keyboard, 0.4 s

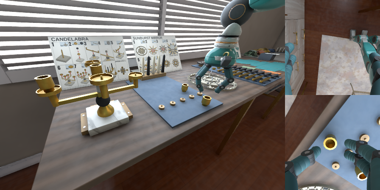R 265 184 374, -1 100 -1, -94 -1 33, 41, tips 0 -29 146, 12 29 147, -12 28 147. L -452 -120 -257, 0 100 0, 83 0 56, 126, tips 0 75 145, 12 -74 147, -12 -74 147. Base. Head -34 30. Camera 276, 0 50 87, 100 0 0

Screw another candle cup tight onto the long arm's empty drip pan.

R> d8 f18 w2 q3
